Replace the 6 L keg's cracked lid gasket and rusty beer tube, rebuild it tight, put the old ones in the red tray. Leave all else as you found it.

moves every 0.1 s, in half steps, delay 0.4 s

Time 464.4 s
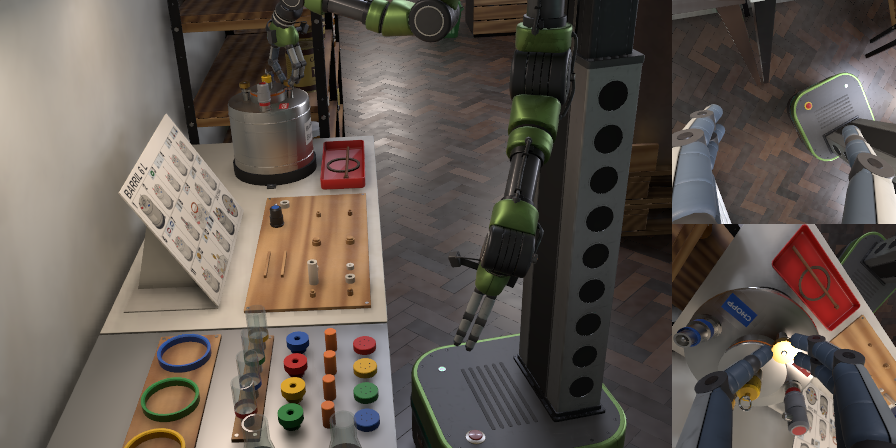C528 R463657744505600496576493436017t500481645i512515646m488516646e554613706 L556717555474594522535488593126t500575645i512426647m488426647e589614590

hold
hold
R501496498
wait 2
R502496501500528500500
R502496501500556500500
R502496501500580500500t500527487i500479490m500476489
R503496500500588500500t500530484i500476488m500473487
R503496500500592500500t500533481i500473486m500470485
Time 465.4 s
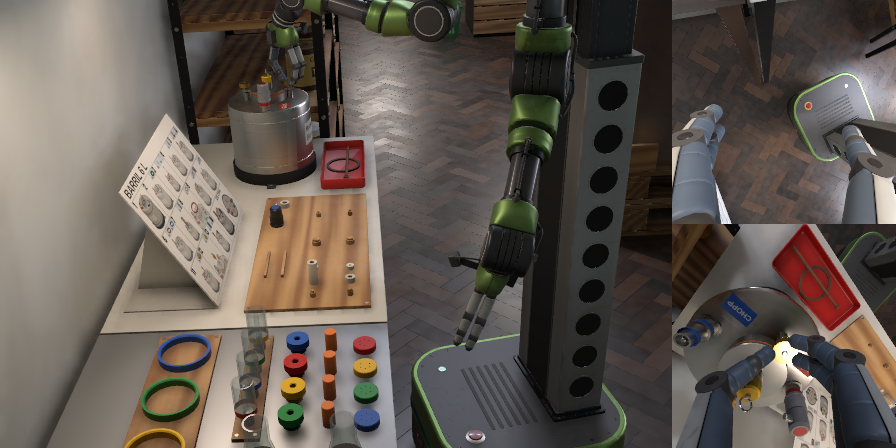C528 R463657744505600496576493435015t500482644i512514646m488515646e554613706 L556717556474594522535488593126t500575645i512426647m488426647e589614590

R503496500500590500500t500535479i500472485m500469483
R502496501502574501500
R503498500500488500500
hold
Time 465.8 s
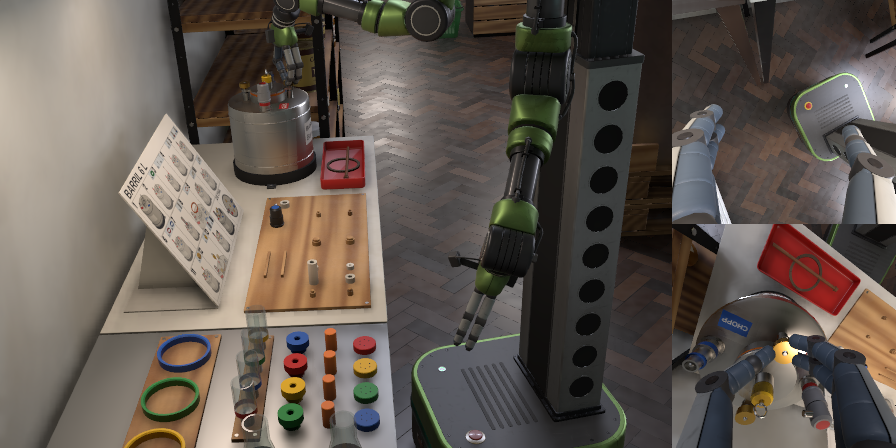C528 R463657744503600493544492410015t500482644i512514646m488515646e550612706 L556717555474594522535488593126t500575645i512426647m488426647e589614590

hold
R503498500
hold
R503498500500502500500
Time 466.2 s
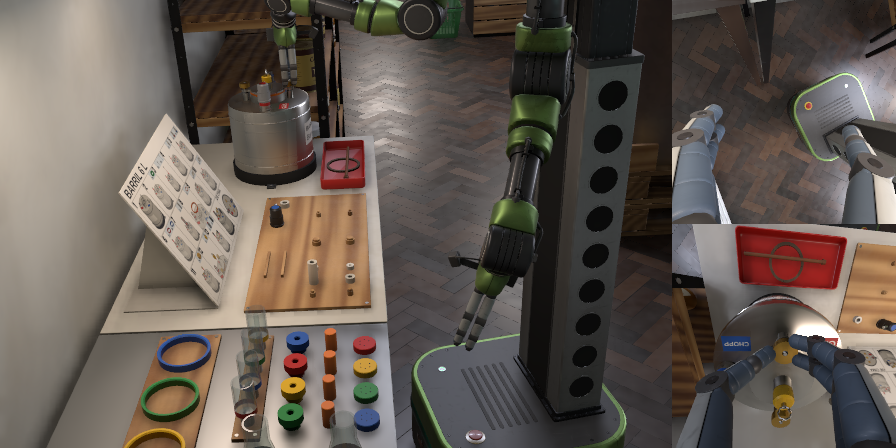C528 R463658744501600493515493401015t500482644i512514645m488515646e548612707 L556717555474594522535488593126t500575645i512426647m488426647e589614590

R503496500502514501500
R502496501502528501500
R502496501502540501500
R502496501502544501500t500532482i500473487m500471485
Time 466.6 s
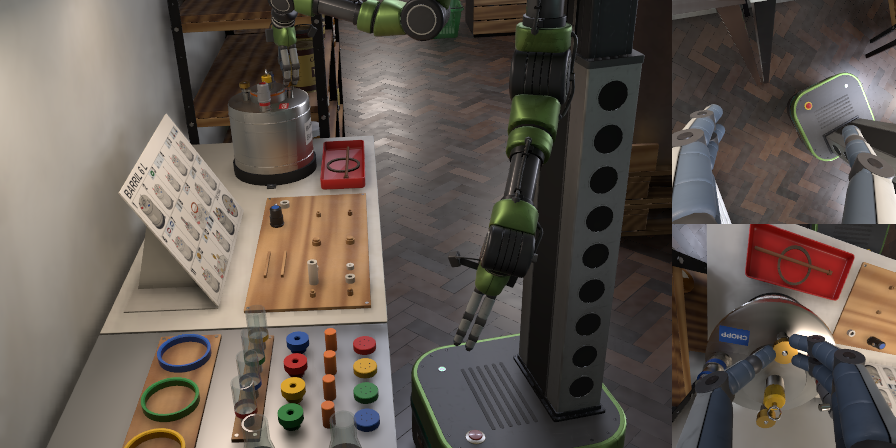C528 R463658744502600493531492405015t500483644i512514645m488515646e549612706 L556717555474594522535488593126t500575645i512426647m488426647e589614590

R502496501500546500500i500473486
R502496501500548500500t500534480i500472485m500469483
R502496501500548500500
R502496501500548500500
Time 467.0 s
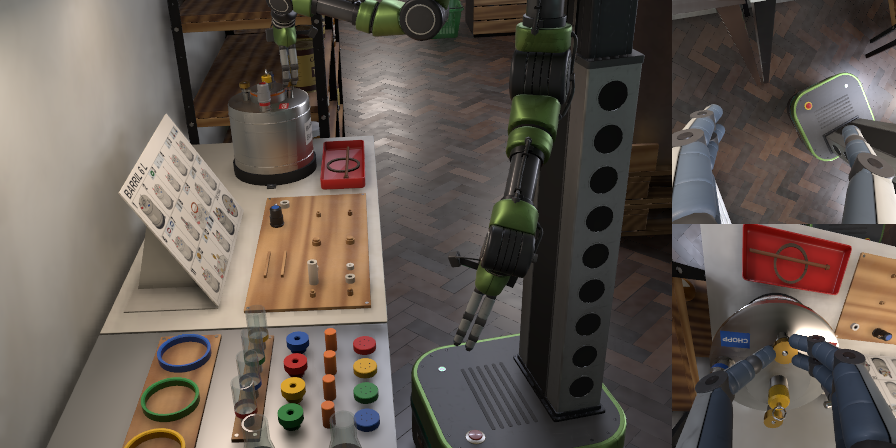C528 R463658744501600493519493402015t500483644i512514645m488515646e548612707 L556717555474594522535488593126t500575645i512426647m488426647e589614590

R502496501500536500500
hold
hold
hold
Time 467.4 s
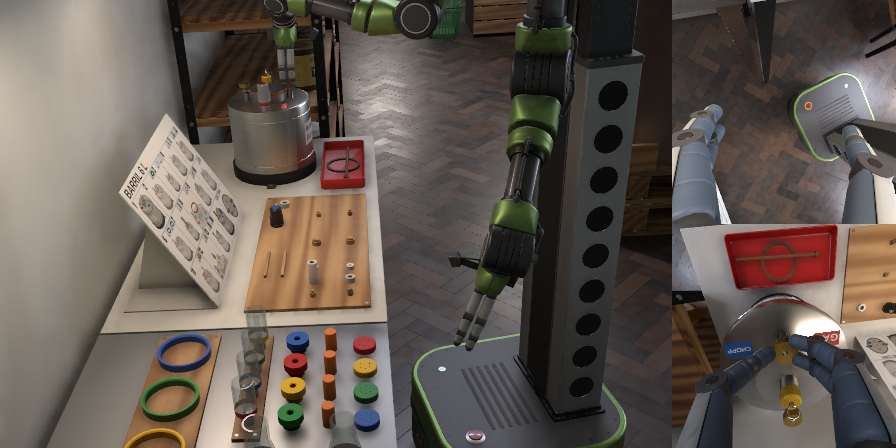C528 R463658744499600493492493401015t500482644i512514646m488515646e544611707 L556717555474594522535488593126t500575645i512426647m488426647e589614590

hold
Rt500518492i500485494m500483493
Rt500499500i500499500m500499500
Rt500499500i500501500m500501500
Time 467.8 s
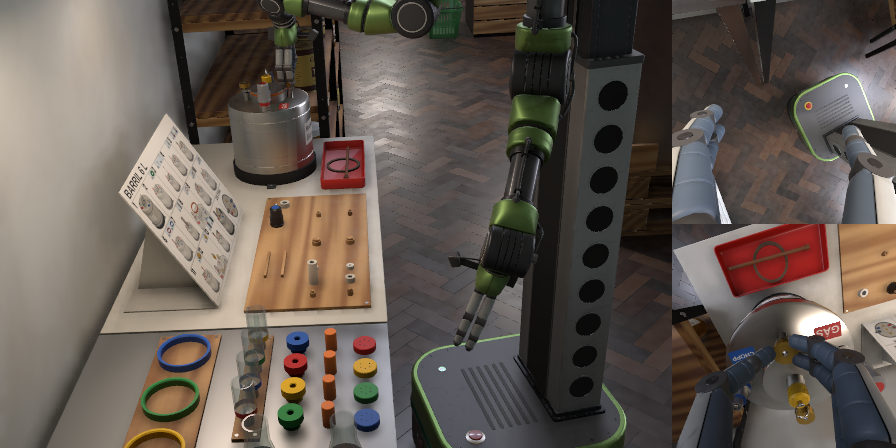C528 R463658744499600493481493402015t500482644i512514646m488516646e543611708 L556717555474594522535488593126t500575645i512426647m488426647e589614590

Rt500498500i500503500m500502500
Rt500497500i500504500m500502500
Rt500492501i500511500m500509500
Rt500490501i500514500m500512500
Rt500493501i500513500m500509500
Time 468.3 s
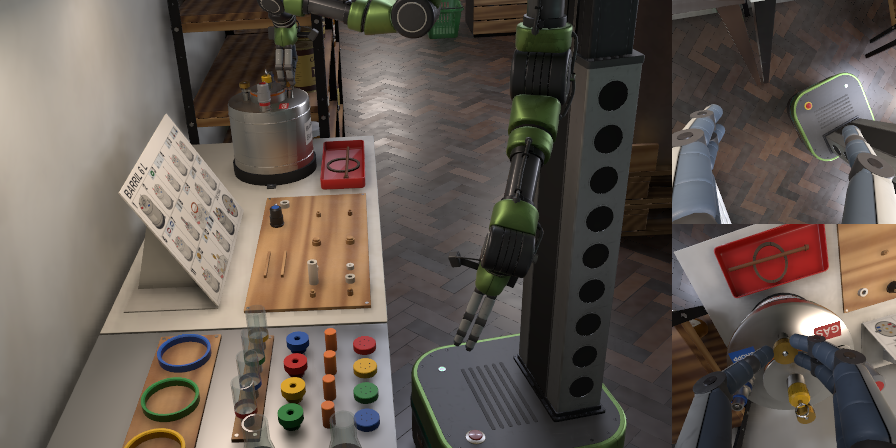C528 R464657744498600493480493402020t500480644i512516646m488519647e543611708 L556717555474594522535488593126t500575645i512426647m488426647e589614590

Ri500506500m500504500
Ri500501500
hold
hold
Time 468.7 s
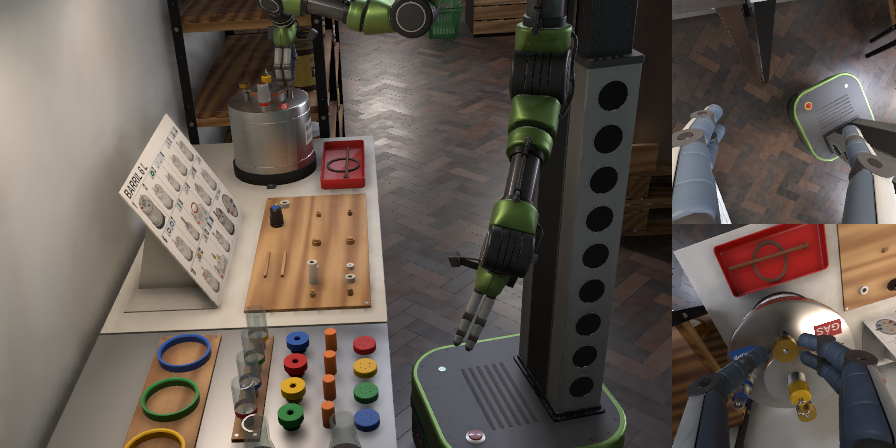C528 R463657745498600493479493402040t500471645i512529646m488529647e543611708 L556717555474594522535488593126t500575645i512426647m488426647e589614590

Ri500499500
hold
hold
hold
hold
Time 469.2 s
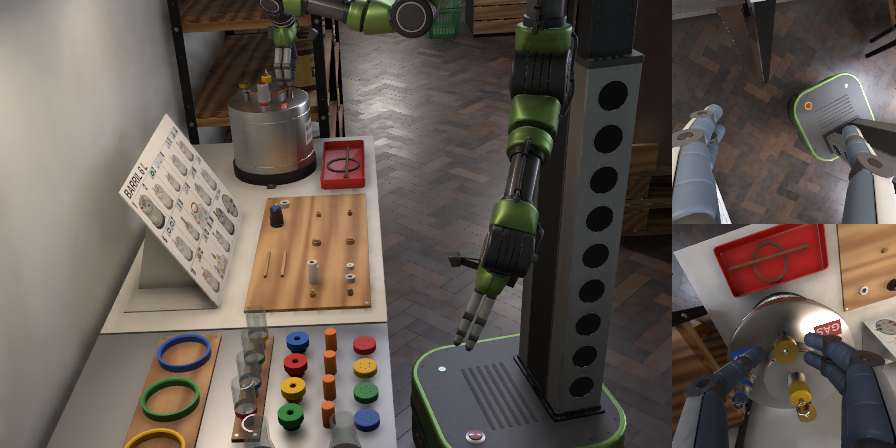C528 R463657745498600493479493402042t500470645i512529646m488529647e543611708 L556717555474594522535488593126t500575645i512426647m488426647e589614590

hold
R503500500
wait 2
R500466500500494500500
R500432500500486500500
R490402500500474500500
R482398500500464500500
R467422499500456500500
R456452500500452500500
R450480501500450500500
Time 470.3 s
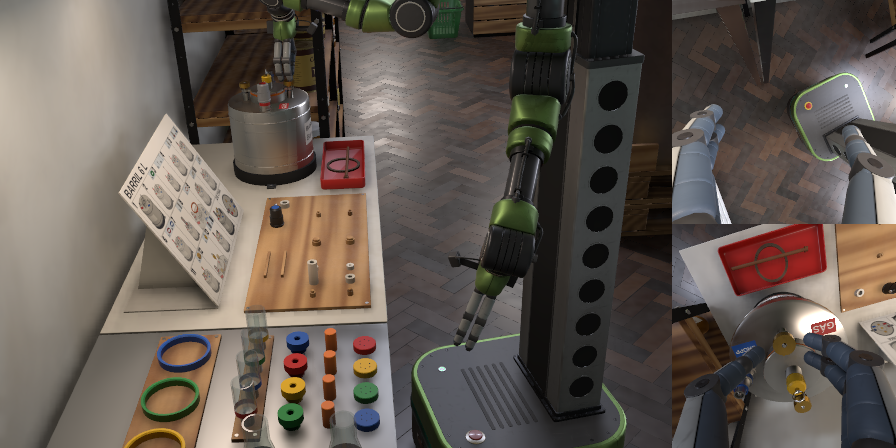C528 R463649745499600493486493401042t500470645i512529646m488529647e542610708 L556717555474594522535488593126t500575645i512426647m488426647e589614590

R448492501500450500500
R448496501502450501500
R446498500502450501500
R446498500502450501500
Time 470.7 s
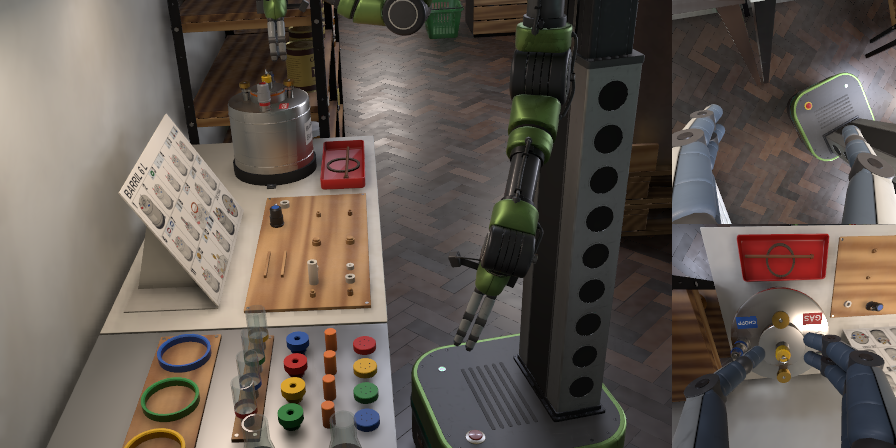C528 R458640744501600493508493401042t500470645i512529646m488529647e538609709 L556717555474594522535488593126t500575645i512426647m488426647e589614590

R446498500500450500500
R445498501499450502500
R446504500499450502500
R450526501500450503500
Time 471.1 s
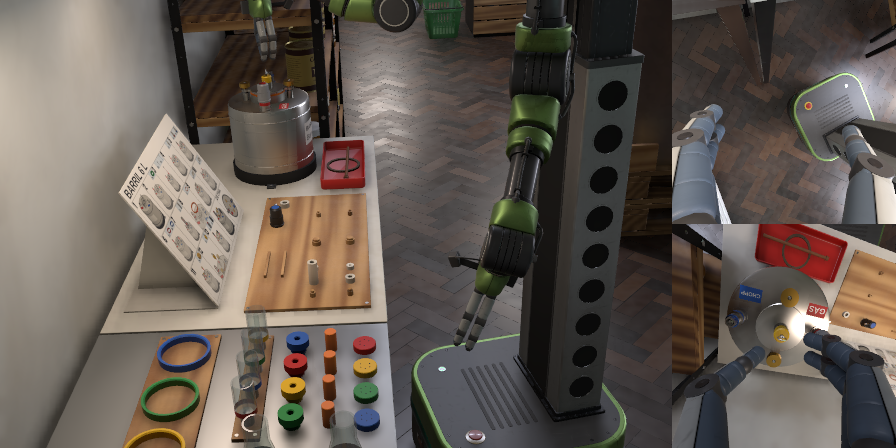C528 R447639744503600494539493408042t500470645i512529646m488529647e532607710 L556717555474594522535488593126t500575645i512426647m488426647e589614590

R456552500500452503500
R469574500500464503500
R484584500500476500500
R496574499500486500500
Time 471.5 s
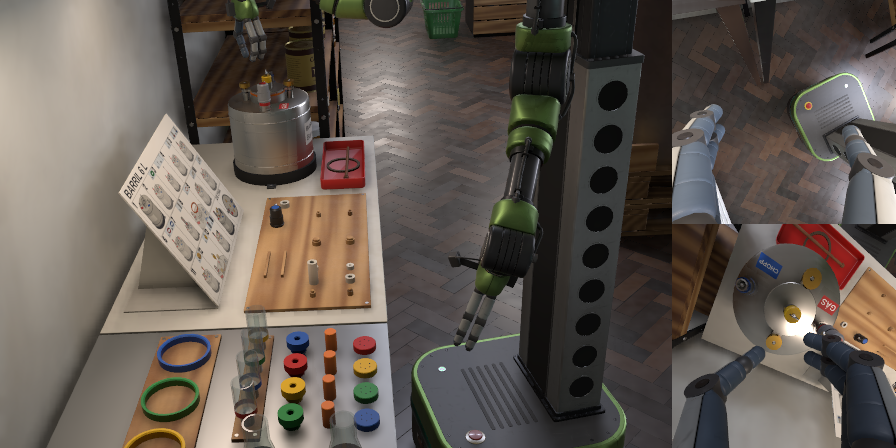C528 R438640745505600495563493423042t500470645i512529646m488529647e527604712 L556717555474594522535488593126t500575645i512426647m488426647e589614590

R501556498
R503532500
hold
hold
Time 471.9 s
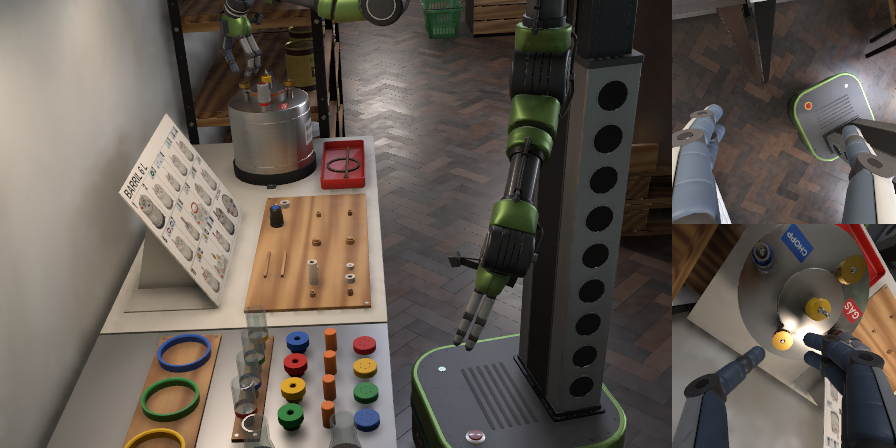C528 R434651745506600496575493434042t500470645i512529646m488529647e527604712 L556717555474594522535488593126t500575645i512426647m488426647e589614590

hold
hold
Rt500504500i500495500m500495500
R500500500
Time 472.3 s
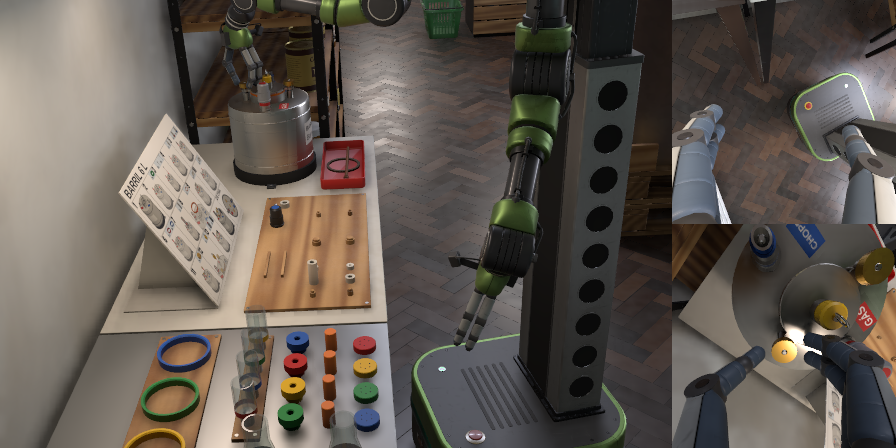C528 R434657745506600496576493436042t500470645i512529646m488529647e527604712 L556717555474594522535488593126t500575645i512426647m488426647e589614590

Rt500504500m500495500
Rt500504500i500495500m500495500
Rt500504500i500495500m500495500
Rt500504500m500495500
R503498500t500504500i500495500m500495500
Rt500504500i500495500m500495500
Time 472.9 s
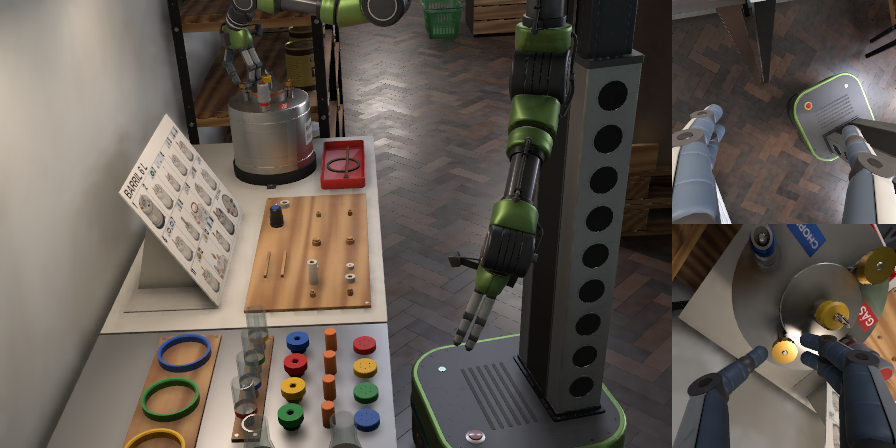C528 R434657745506600496576493436033t500474645i512525646m488525647e527604712 L556717555474594522535488593126t500575645i512426647m488426647e589614590

Rt500504500m500495500
Rt500499500i500495500m500499499
Rt500502499i500498499m500497498
Rt500518492i500486495m500485494
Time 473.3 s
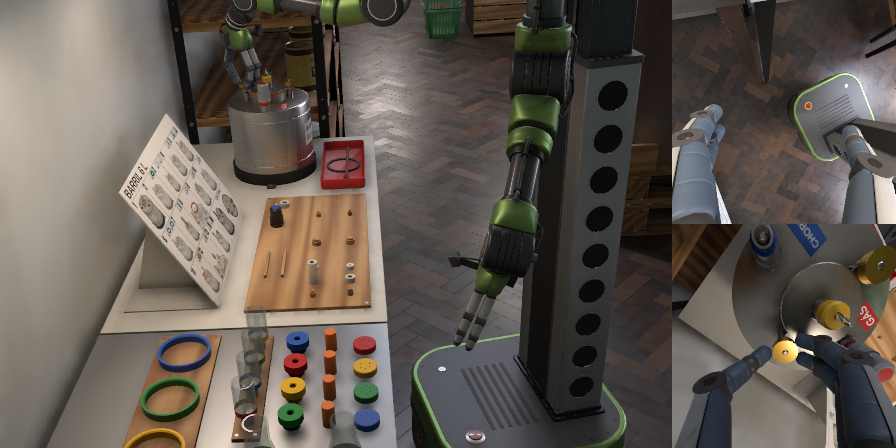C528 R434657745506600496576493436024t500479645i512520646m488520647e527604712 L556717555474594522535488593126t500575645i512426647m488426647e589614590

Rt500532483i500476489m500474489
Rt500530484i500478489m500476489
Ri500478489m500476489
Rt500532483i500475488m500472487
Rt500535479i500472486m500470485
Rm500469485
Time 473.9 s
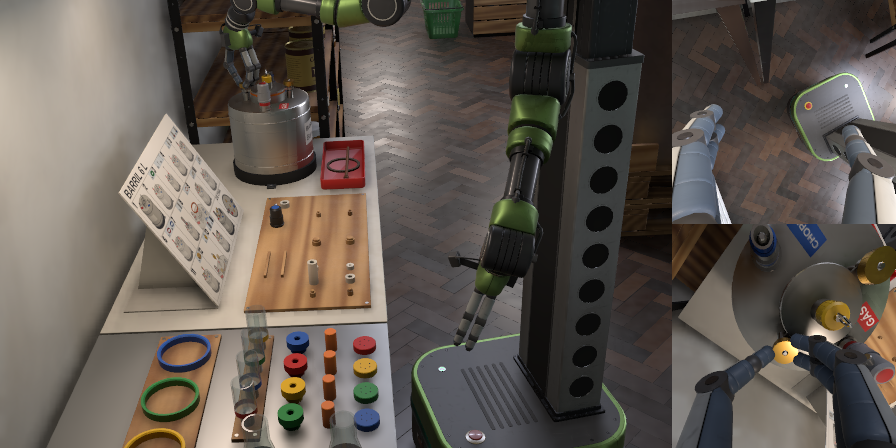C528 R434658745506600496576493436017t500482644i512515646m488517646e527604712 L556717555474594522535488593126t500575645i512426647m488426647e589614590

hold
hold
R501494498
hold
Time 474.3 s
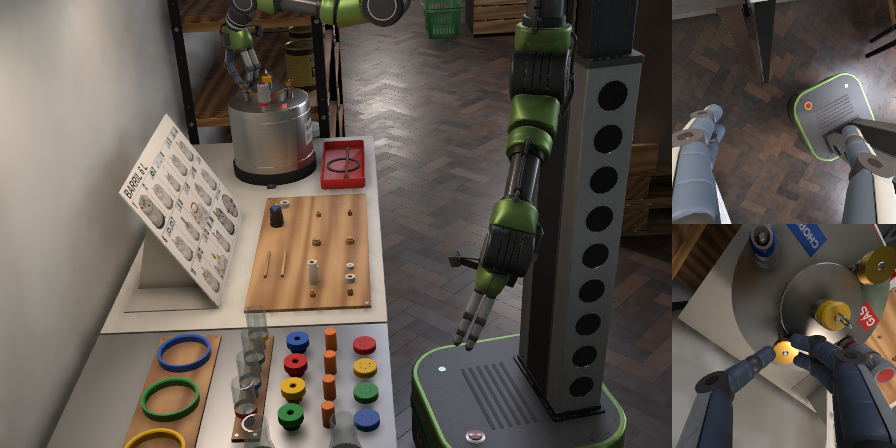C528 R434658745506600495576493436016t500482644i512515646m488517646e527604712 L556717555474594522535488593126t500575645i512426647m488426647e589614590

hold
R501494498500528503500
R503494500500556503500
R503494500500578503500
R503494500502588501500
R501494498500592500500
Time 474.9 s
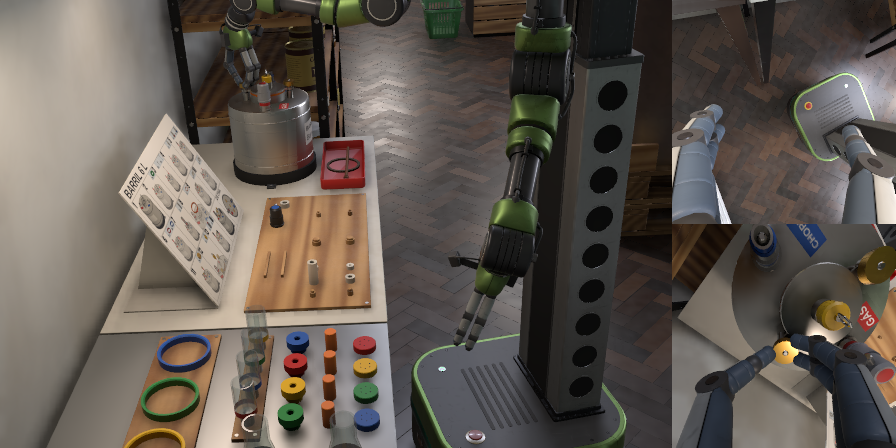C528 R434658745506600495574493434016t500483643i512515646m488516646e527604712 L556717556474594522535488593126t500575645i512426647m488426647e589614590

R501494498500590500500
R501494498500574500500
R501494498502556501500
R501494498501542498500
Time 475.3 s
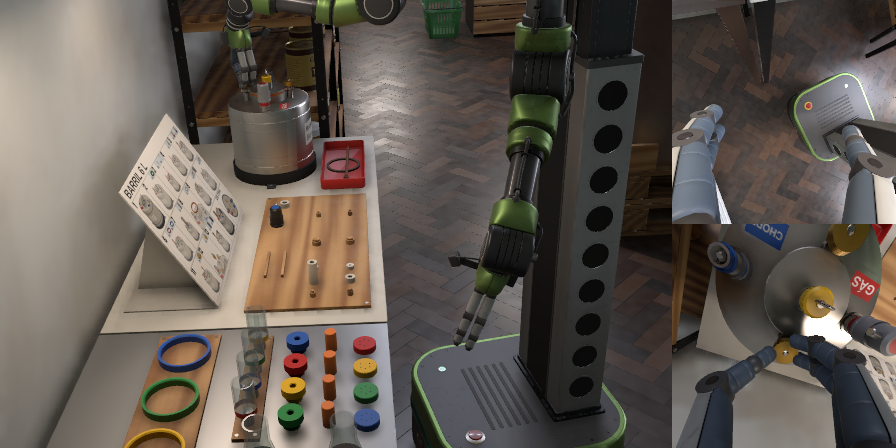C528 R434657745503600493544493410015t500483643i512514646m488516646e525603712 L556717556474594522535488593126t500575645i512426647m488426647e589614590

R501494498500534500500
R501494498500532500500
R501494498500532500500
R500494497500532500500
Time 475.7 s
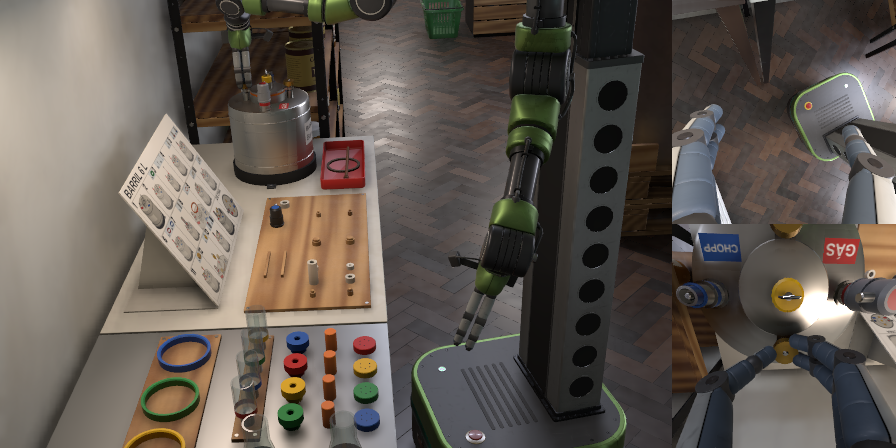C528 R434657745500600493503493400015t500483643i512514646m488516646e519600712 L556717556474594522535488593126t500575645i512426647m488426647e589614590

R500494497500532500500t500533480i500473485m500469483
R500494497500532500500
R500494500500532500500
R500494500500532500500
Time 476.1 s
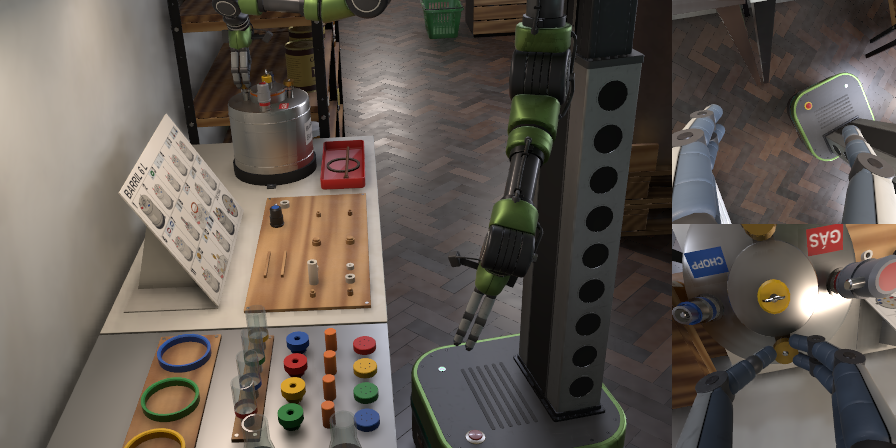C528 R434657745499600493486493401015t500483643i512514645m488516646e517598712 L556717556474594522535488593126t500575645i512426647m488426647e589614590

R500494500500536500500
R500494497500552500500
R501494498500564500500
R500494500500556500500
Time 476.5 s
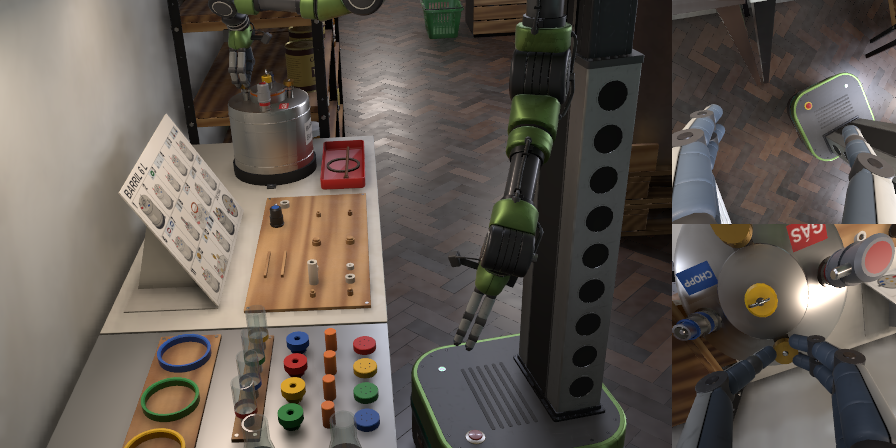C528 R434657745498600493470493405014t500483643i512514645m488516646e515597713 L556717555474594522535488593126t500575645i512426647m488426647e589614590

R500494500
hold
hold
hold
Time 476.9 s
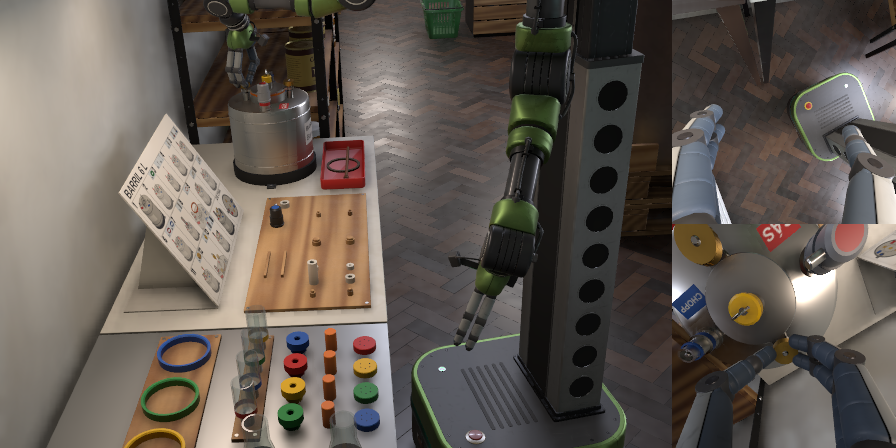C528 R435658745496600494444493417014t500483643i512514645m488516646e511594714 L556717556474594522535488593126t500575645i512426647m488426647e589614590

R503498500500500500500
hold
hold
hold
Rt500529485i500477488m500473486
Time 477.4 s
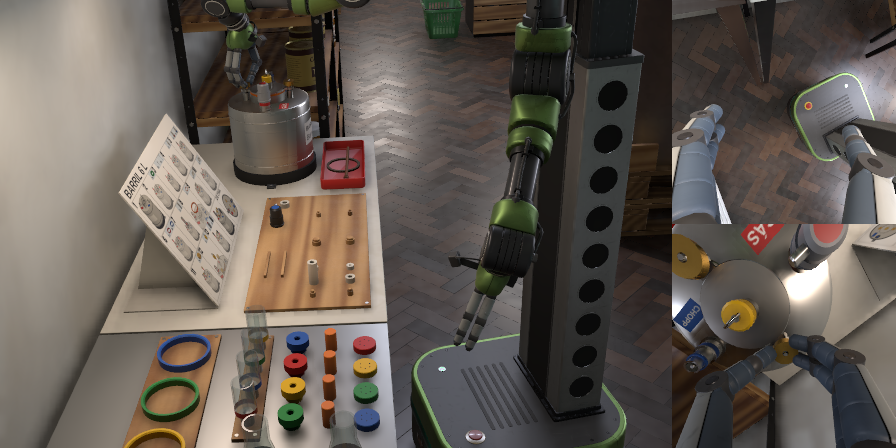C528 R435658745496600495439493421014t500483643i512514645m488516646e510593714 L556717555474594522535488593126t500575645i512426647m488426647e589614590

Rt500513495i500490496m500488496
Rt500499500i500501500m500501500
Rt500498500i500502500m500501500
Rt500497500i500503500m500502500
Rt500497500i500503500m500503500
Rt500493501i500509500m500508500
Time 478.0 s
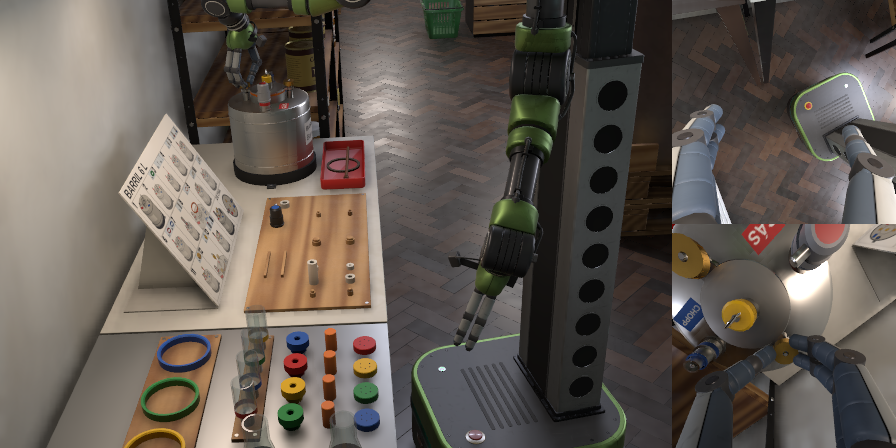C528 R435657745496600495440493420016t500483643i512514645m488517646e510593714 L556717555474594522535488593126t500575645i512426647m488426647e589614590

Rt500492502i500511501m500509500
Rt500495502i500508501m500506500
Rt500498501m500502500
R503498500500498500500
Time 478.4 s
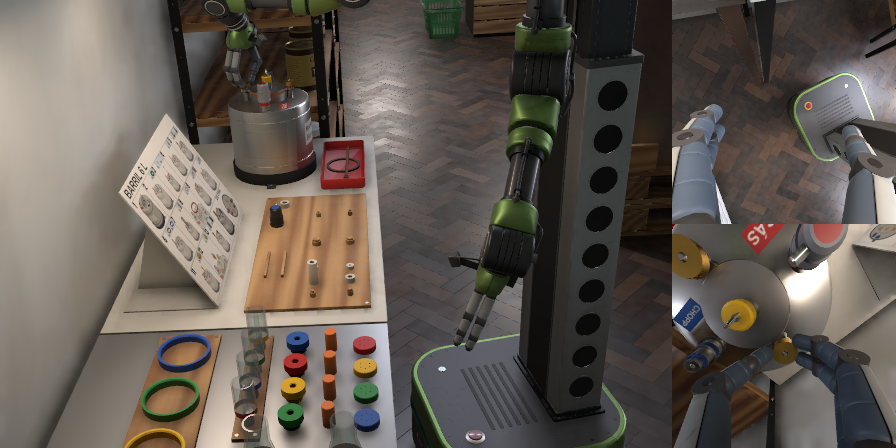C528 R435657745496600495439493421025t500478644i512519646m488521647e510593714 L556717555474594522535488593126t500575645i512426647m488426647e589614590

R500496500499468502500
R497492500499426502500
R497492500502390501500
R500494500502372501500
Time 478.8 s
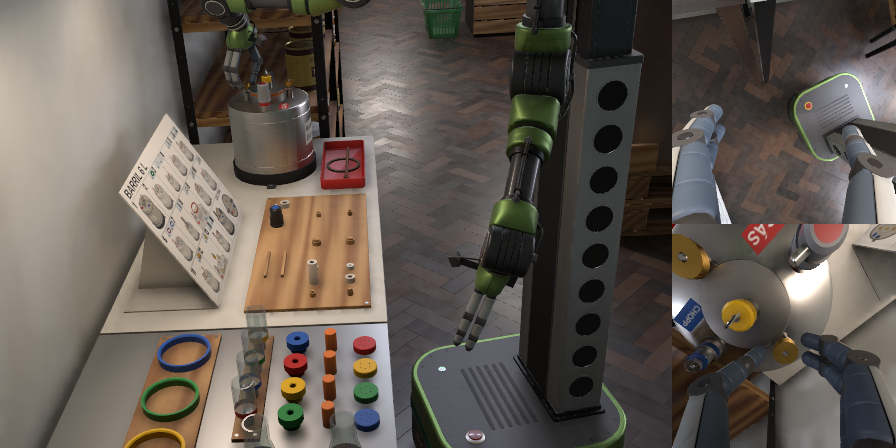C528 R435657745496600495440493421037t500473645i512527647m488527647e510593714 L556717555474594522535488593126t500575645i512426647m488426647e589614590

R503496500502366501500
R503496500502364501500
R502498501502364501500
R502498501503366503500
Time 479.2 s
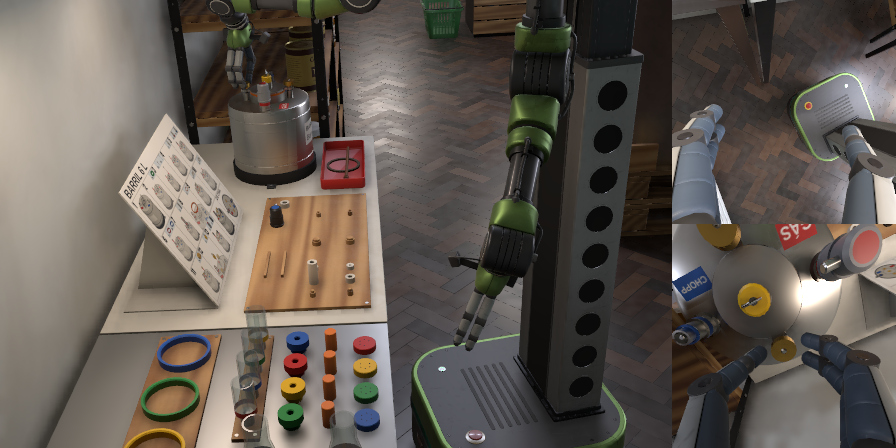C528 R434657745499600493484492402037t500473645i512527647m488527647e516598712 L556717555474594522535488593126t500575645i512426647m488426647e589614590

R500498503503398503500
R500498503503440503500
hold
R503498500
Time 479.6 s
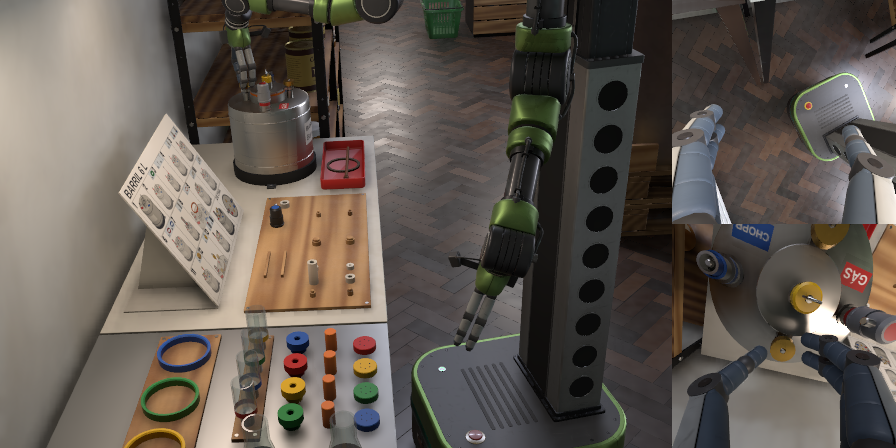C528 R434657744504600493557492418037t500473645i512527647m488527647e525603712 L556717555474594522535488593126t500575645i512426647m488426647e589614590

hold
hold
R503500500t500505500i500495500m500495500
R503502500
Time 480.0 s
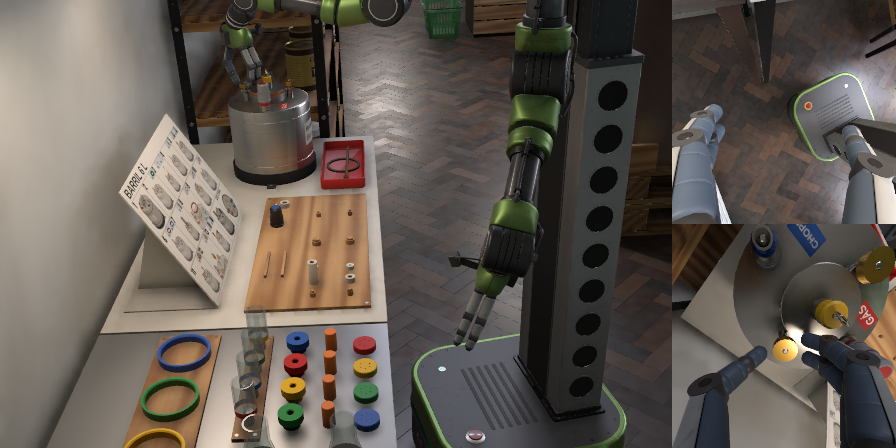C528 R434657745505600496576494436037t500473645i512527647m488527647e527604712 L556717555474594522535488593126t500575645i512426647m488426647e589614590

Rt500505500i500495500m500495500
Rt500505500i500495500m500495500
Rt500505500i500495500m500495500
Rt500505500i500495500m500495500
Rt500499500i500495500m500495500
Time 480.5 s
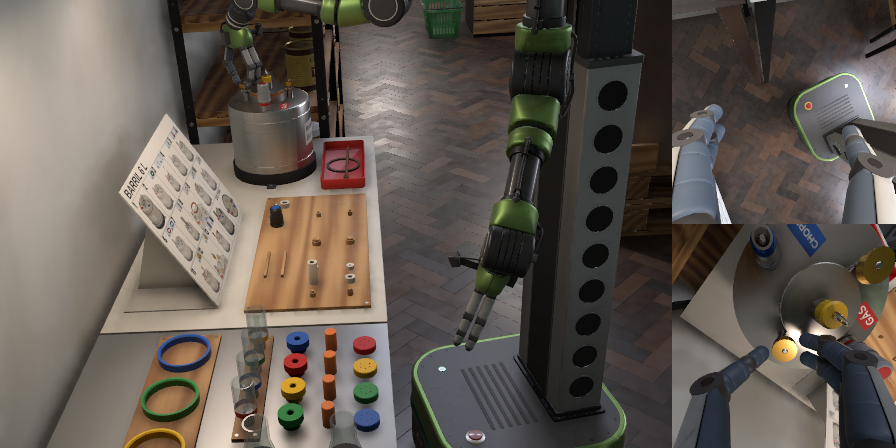C528 R434657745505600496576494436029t500477645i512523647m488523647e528604712 L556717555474594522535488593126t500575645i512426647m488426647e589614590

Rt500499500i500499500m500495500
Rt500508497i500494498m500495498
Rt500525489i500483493m500484493
R502500501t500537478i500473486m500474486
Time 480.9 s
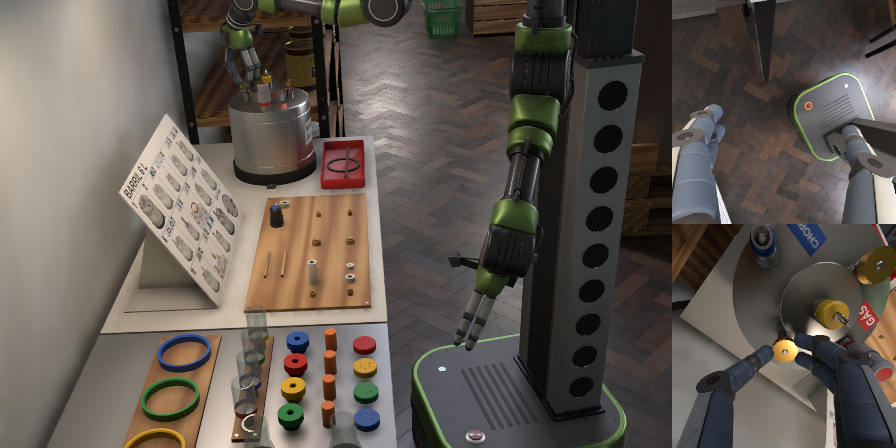C528 R434657745505600496576494436021t500479646i512518647m488517647e528604712 L556717555474594522535488593126t500575645i512426647m488426647e589614590

Rt500539475i500470484m500471484
Rt500537477
R504498498t500535478
R504498498500500500500
hold
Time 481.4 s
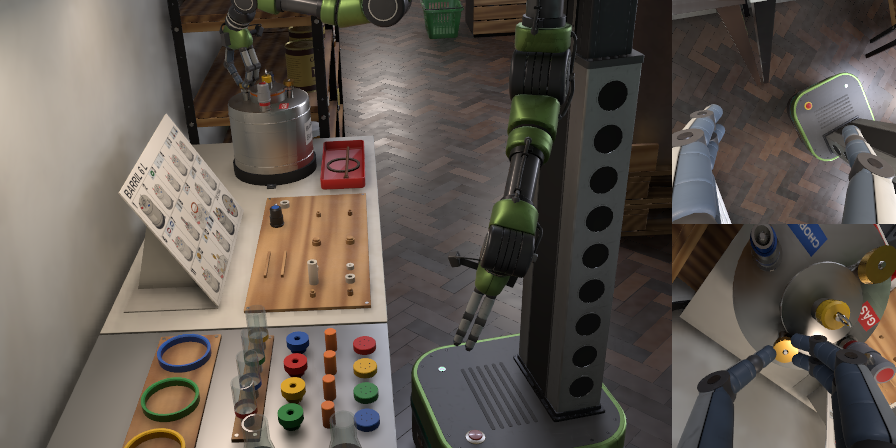C528 R434657745505600496576494436015t500484644i512516646m488515646e528604712 L556717556474594522535488593126t500575645i512426647m488426647e589614590

hold
R504498498500528500500
R506498499500556500500
R506498499500580500500
R506498499500586500500
R504498498500574500500
R501498498500476500500
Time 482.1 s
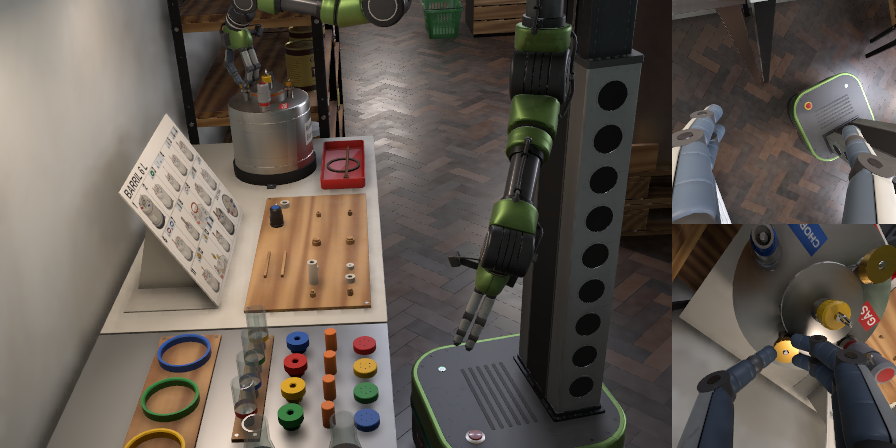C528 R434657745505600495572493431015t500484644i512516646m488515646e527604712 L556717556474594522535488593126t500575645i512426647m488426647e589614590

hold
hold
hold
hold
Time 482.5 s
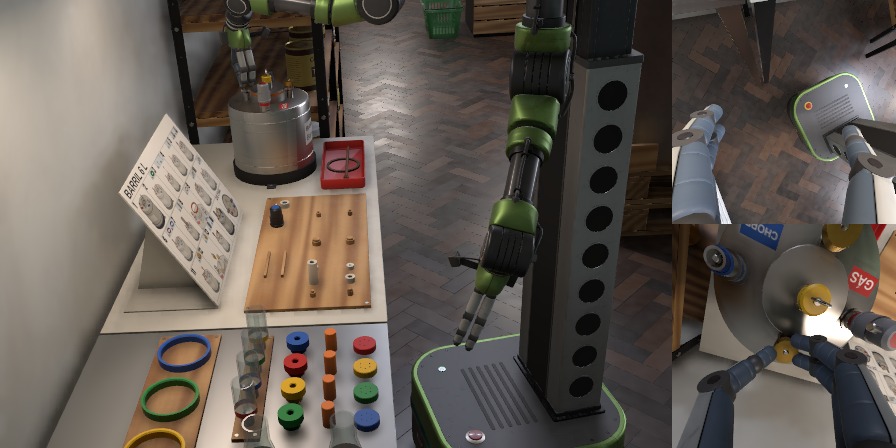C528 R434657745503600493538493408015t500484644i512516646m488515646e524602712 L556717556474594522535488593126t500575645i512426647m488426647e589614590

R504496498502512501500
R505496497502526501500
R507496498502538501500
R504496498500544500500
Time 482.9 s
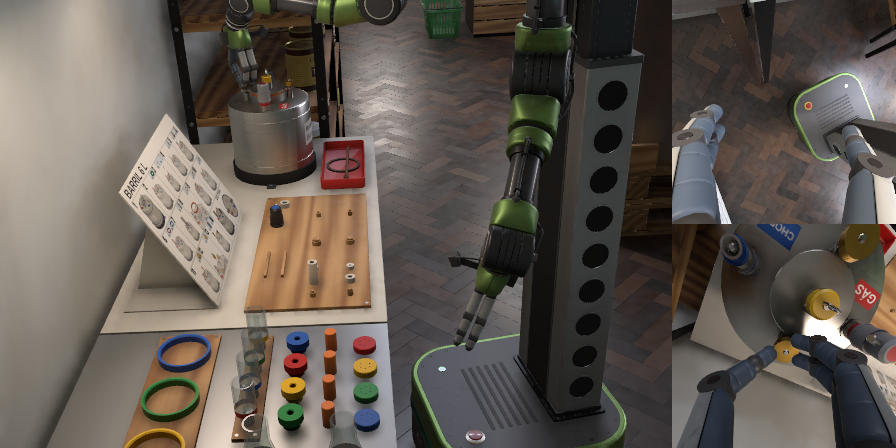C528 R434657745504600494558493419014t500484644i512516646m488515646e525603712 L556717555474594522535488593126t500575645i512426647m488426647e589614590

R504496498500546500500
R504496498500548500500
R504496498500548500500
R504496498500546500500
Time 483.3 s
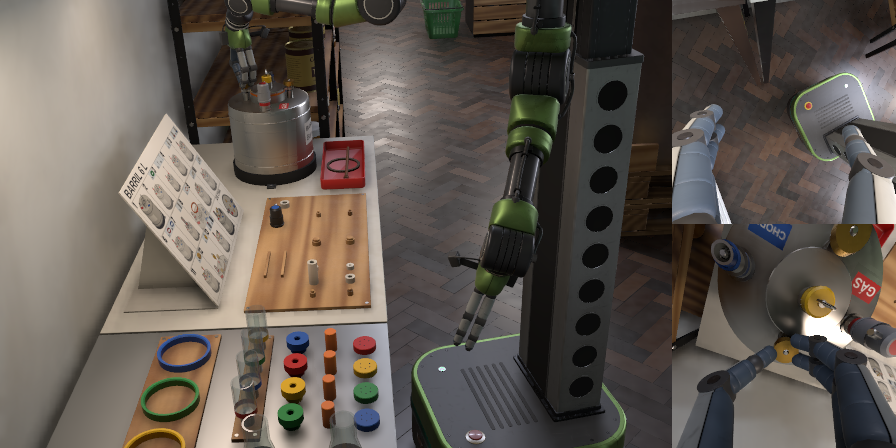C528 R434657745503600494549493413015t500484644i512515646m488515646e525603711 L556717556474594522535488593126t500575645i512426647m488426647e589614590

R504496498500534500500
Rt500535479m500470484
hold
hold
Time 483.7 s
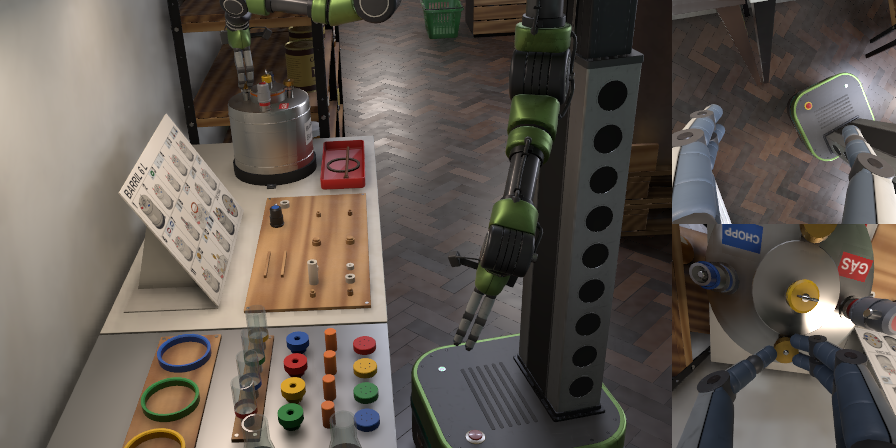C528 R434657745501600493523493403015t500484644i512515646m488516646e521601712 L556717556474594522535488593126t500575645i512426647m488426647e589614590

hold
Rt500519492i500485494m500484494
Rt500501500i500499500m500499500
Rt500499500i500501500m500501500
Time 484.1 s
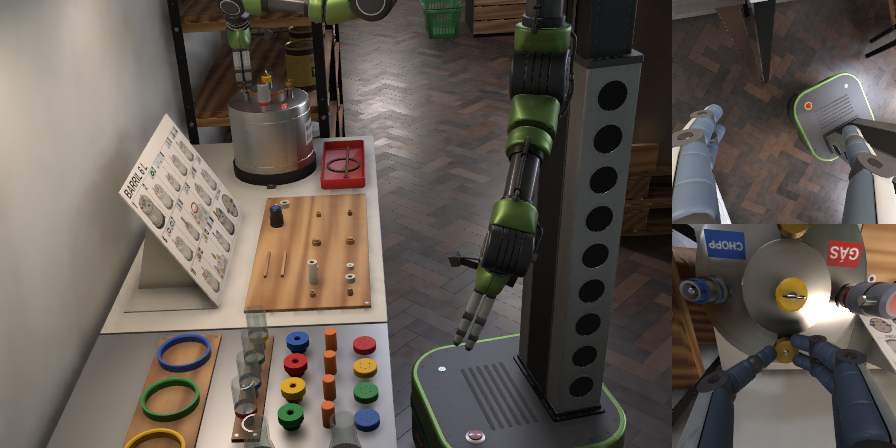C528 R434657745501600493513493401015t500484644i512515646m488516646e520601712 L556717556474594522535488593126t500575645i512426647m488426647e589614590

Rt500498500i500503500m500502500
Rt500498499i500504499m500503499
Rt500492500i500510500m500509500
Rt500488500i500513500m500511500
Rt500490501i500509501
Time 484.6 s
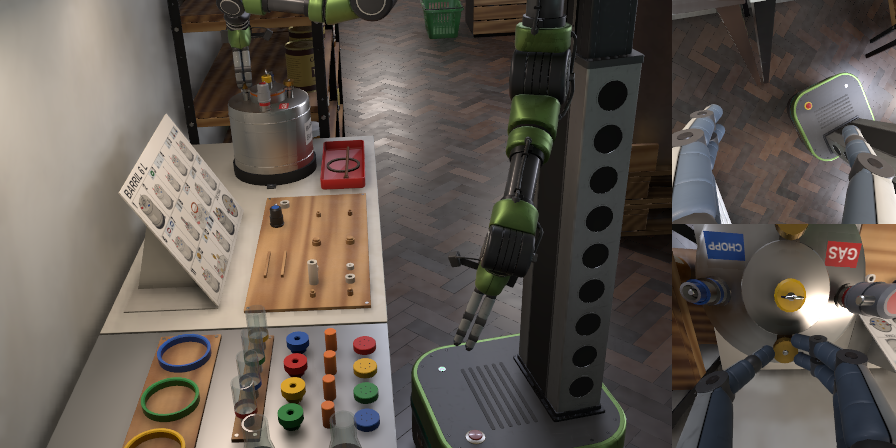C528 R434657745501600493512493401020t500480645i512517646m488518646e520601712 L556717555474594522535488593126t500575645i512426647m488426647e589614590

Rt500496501
Rm500501500
hold
hold
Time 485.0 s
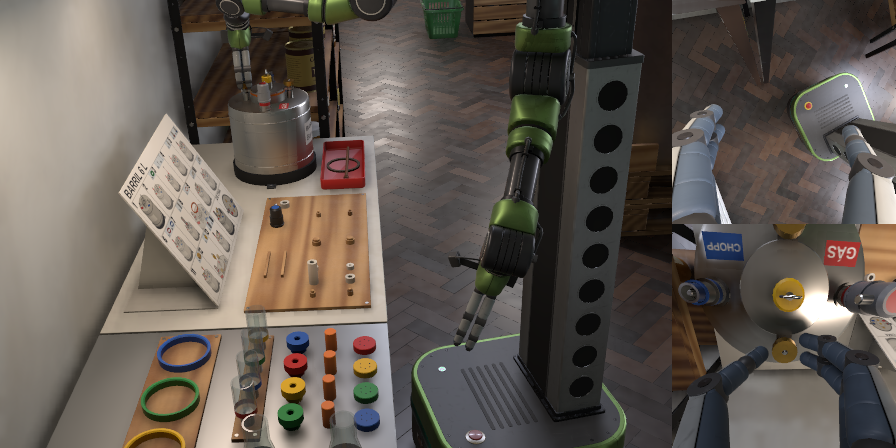C528 R434657745501600493511493401038t500472645i512527646m488526646e520600712 L556717555474594522535488593126t500575645i512426647m488426647e589614590

hold
R504466498t500493500i500506500m500507500
R508432493500496500500
R523404478500492500500
R544400458500486500500i500503500
R569424435500482500500
R587454416500480500500
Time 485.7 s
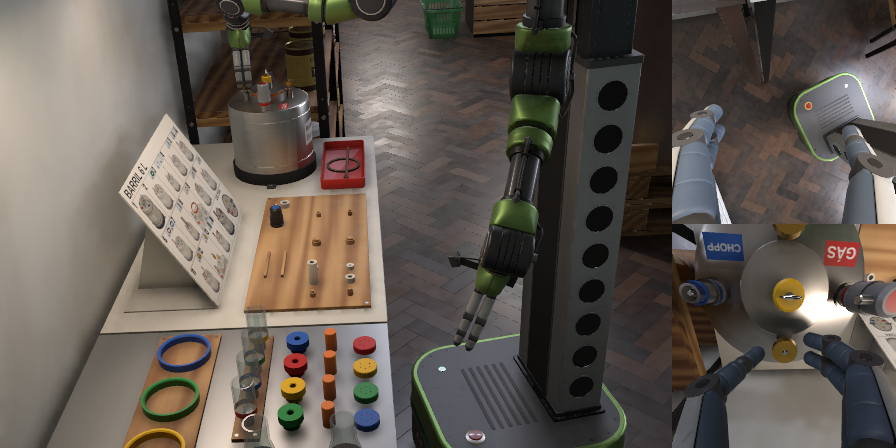C528 R434655745501600493511493401047t500467646i512532647m488531646e520601711 L556717555474594522535488593126t500575645i512426647m488426647e589614590

R598484402500480500500
R600502396500480500500
R595516392500478497500
R588528389500478497500
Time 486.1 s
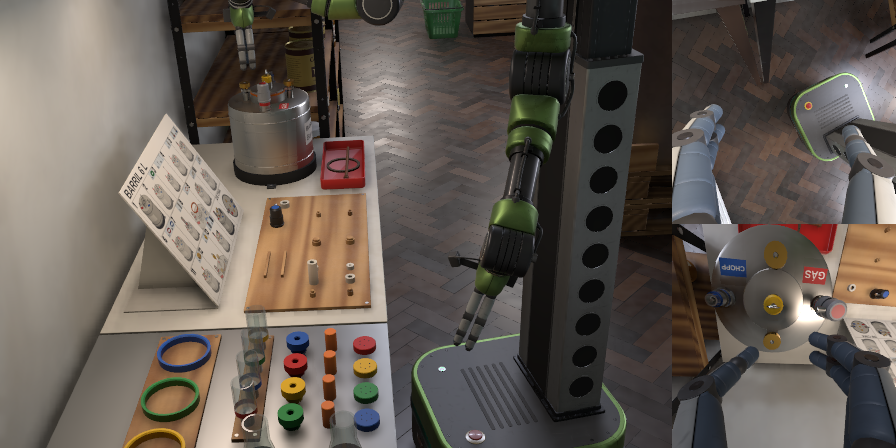C528 R441641738500600493519494402055t500463645i512535647m488536646e529605708 L556717555474594522535488593126t500575645i512426647m488426647e589614590

R572542383498478499500
R557556382498478499500
R537568381498478499500
R522578384498478499500
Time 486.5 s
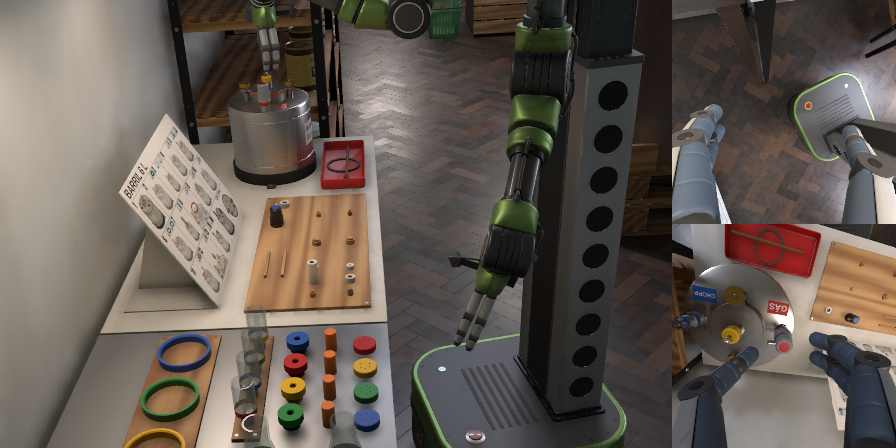C528 R457641721501600494530494405055t500463645i512535647m488536646e545612701 L556717555474594522535488593126t500575645i512426647m488426647e589614590

R507586387498480499500
R494590390499482502500
R483594394499484502500
R478596397499484502500
